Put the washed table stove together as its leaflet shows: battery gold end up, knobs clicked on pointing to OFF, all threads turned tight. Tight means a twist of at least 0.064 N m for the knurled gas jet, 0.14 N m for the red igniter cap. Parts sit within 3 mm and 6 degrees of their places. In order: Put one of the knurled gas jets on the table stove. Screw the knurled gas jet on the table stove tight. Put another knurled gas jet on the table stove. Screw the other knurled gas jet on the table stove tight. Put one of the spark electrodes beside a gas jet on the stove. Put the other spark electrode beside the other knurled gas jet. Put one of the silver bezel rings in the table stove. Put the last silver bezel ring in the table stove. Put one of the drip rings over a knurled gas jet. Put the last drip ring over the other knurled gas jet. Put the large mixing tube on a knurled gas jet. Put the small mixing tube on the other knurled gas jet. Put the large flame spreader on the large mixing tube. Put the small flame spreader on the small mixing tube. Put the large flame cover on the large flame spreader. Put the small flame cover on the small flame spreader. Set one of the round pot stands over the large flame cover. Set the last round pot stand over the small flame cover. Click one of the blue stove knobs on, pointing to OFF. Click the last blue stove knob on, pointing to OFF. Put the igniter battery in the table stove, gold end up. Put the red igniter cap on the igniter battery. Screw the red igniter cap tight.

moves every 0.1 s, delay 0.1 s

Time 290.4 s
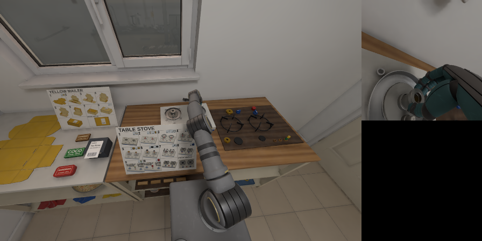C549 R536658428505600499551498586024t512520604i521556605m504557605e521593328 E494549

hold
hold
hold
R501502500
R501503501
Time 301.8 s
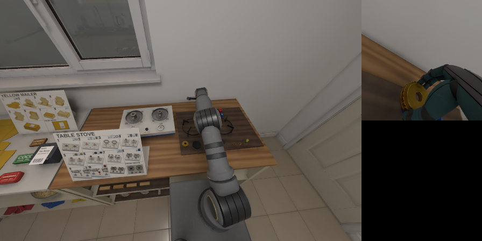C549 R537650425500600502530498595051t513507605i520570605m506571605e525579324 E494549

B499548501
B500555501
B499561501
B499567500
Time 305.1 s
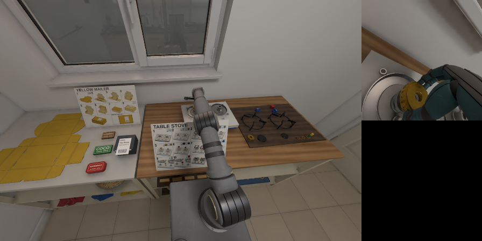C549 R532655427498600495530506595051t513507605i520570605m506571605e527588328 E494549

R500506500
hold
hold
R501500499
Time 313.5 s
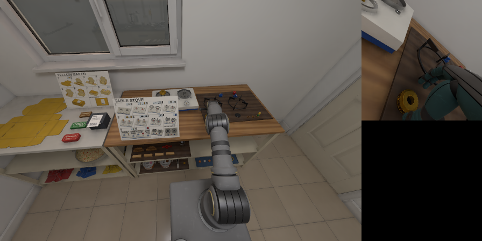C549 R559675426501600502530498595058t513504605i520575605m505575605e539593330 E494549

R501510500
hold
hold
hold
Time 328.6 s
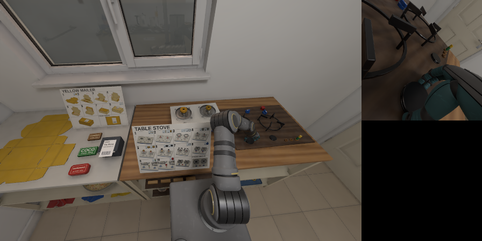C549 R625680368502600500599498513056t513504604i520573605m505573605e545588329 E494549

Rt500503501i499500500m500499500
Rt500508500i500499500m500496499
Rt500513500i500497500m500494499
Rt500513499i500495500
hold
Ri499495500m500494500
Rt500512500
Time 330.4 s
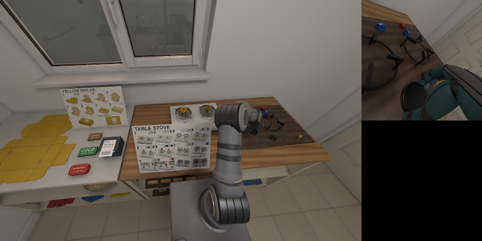C549 R621655370502600501595497531054t513506605i520572605m506573606e542566317 E494549

R440487528500483501500
R438495530500485500500
R438499530500485500500
R438499530500485500500
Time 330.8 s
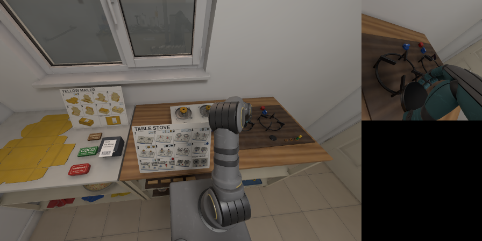C549 R602647379502600502586497551054t513506605i520572605m506573606e534561312 E494549

R438499530500485500500
R437499530500486500500
R437500530500486500500
R437500529500486501500
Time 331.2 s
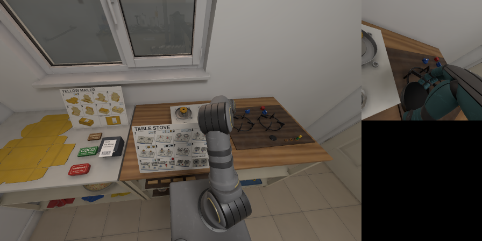C549 R579647390502600502575497566054t513506605i520572605m506573606e526562311 E494549

R438500529500485501500
R438499529500485500500
R438499530500485500500
R438500530500485500500
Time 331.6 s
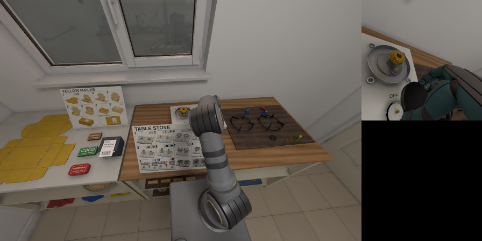C549 R557647400502600502563497578054t513506605i520572605m506573606e521564311 E494549

R439499530500485500500
R438500529500485500500
R438499529500485501500
R440499528500486501500t502512499
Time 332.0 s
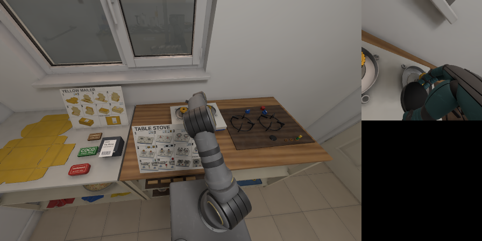C549 R539647409502600502550498587054t513506605i520572605m506573606e517569314 E494549

R445499526501487501500
R457499521501490500500
R470499514501493500500
R484499508500496500500
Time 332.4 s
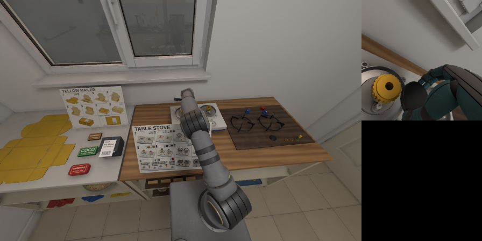C549 R517647419501600502534498594054t514506605i520572605m506573606e514576318 E494549

hold
Rt499512499
hold
hold
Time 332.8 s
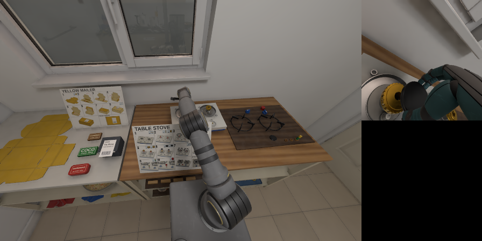C549 R512647421501600502530498595054t514506604i520572605m506573606e514579319 E494549

hold
hold
R502499500
hold
hold
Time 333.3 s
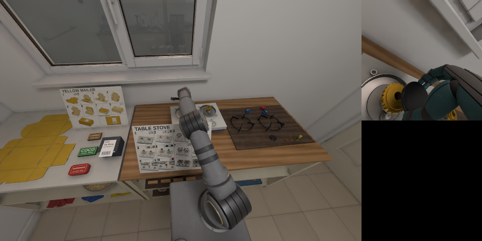C549 R513647421501600502531498595054t513506604i520572605m506573606e514579319 E494549

hold
R495503502499500501500
R490507505497500501500
R487513507496500502500
R488516507496500502500
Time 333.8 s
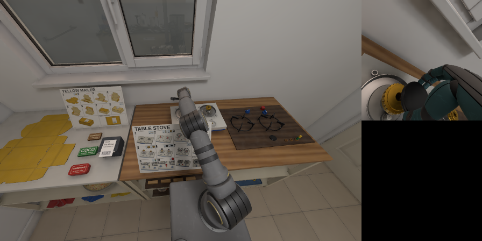C549 R511648422501600501531499595054t513506604i520572605m506573606e514580320 E494549

R492516504
R496513502
R499509500
R500506500
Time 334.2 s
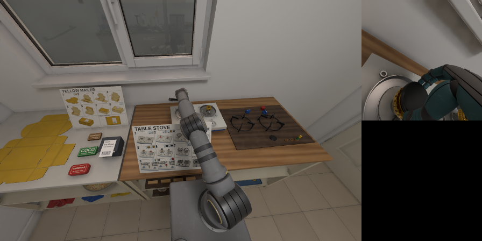C549 R508653423499600497531503595054t513506604i520572605m506573606e515587323 E494549

hold
R501502499
hold
R500500498
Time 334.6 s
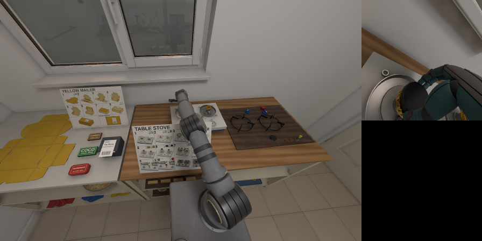C549 R508655424499600497531503595054t513506604i520572605m506573606e514587324 E494549

R500500497
R499500497
R500500497502500499500
R500500498503500499500
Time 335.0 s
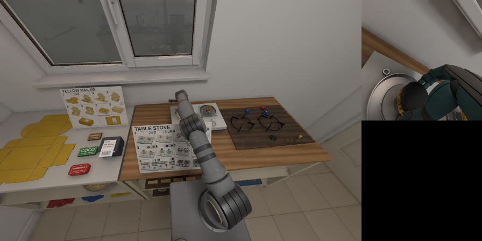C549 R508655423499600497531503595054t513507604i520573605m506573606e514587323 E494549

R501499499504500498500
R501499500504500499500
R501499501
hold
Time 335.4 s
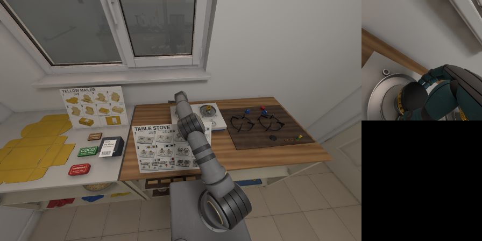C549 R508655423501600501530498595054t513507604i520573605m506573606e512585322 E494549

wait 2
Rt500509500i500496500m500495499
Rt500503500i500499500m500498500
Rt500499500i500501500m500501500
Rt500499500i500502500
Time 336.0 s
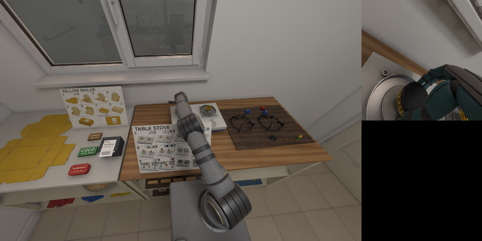C549 R508655423501600503530497595054t513506604i520573605m506573606e512585322 E494549

Rt500498500i500502500m500502500
Rt500498500i500503500m500503500
Rt500494500i500506500m500506500
Ri500505500m500505500
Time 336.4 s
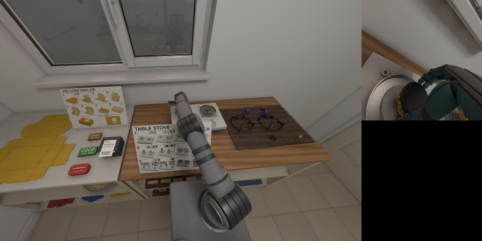C549 R508655423501600503530497595060t513503604i520576606m506576606e512585322 E494549

hold
hold
R501498500t500504500i500498500m500498500
R501489500i500496500m500496500
R504479498
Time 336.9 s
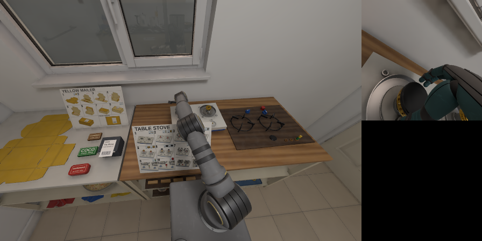C549 R508655423501600503530497595066t513500604i520579606m506579606e512585322 E494549

R519475493500504500500t500504500i500499500m500499499
R537478486500508500500t500508500i500497500m500497499
R554487481500512500500t499500500i500499500m500499500
R561493478499514500500t500498500
